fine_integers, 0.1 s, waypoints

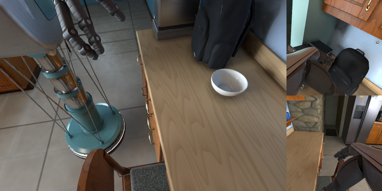R 345 -375 593, 52 -22 -83, -39 -92 0, 96, tips 15 -12 123, 21 106 124, 4 106 125. L 477 115 610, 62 -62 -48, -65 -75 12, 96, tips 15 12 123, 21 -106 124, 4 -106 125. Camera 377 -657 736, 4 63 -77, 99 -14 -7
34452,-37483,59318,28334,-5825,8767,9600,1500,-1198,12309,2123,10560,12426,403,10630,12534,47651,11501,61000,22501,-7563,12528,9600,1513,1192,12311,2121,-10561,12426,410,-10614,12531

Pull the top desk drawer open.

34452,-37483,59318,28334,-5825,8767,9600,1500,-1198,12309,2123,10560,12426,403,10630,12534,47651,11501,61000,22501,-7563,12528,9600,1513,1192,12311,2121,-10561,12426,410,-10614,12531
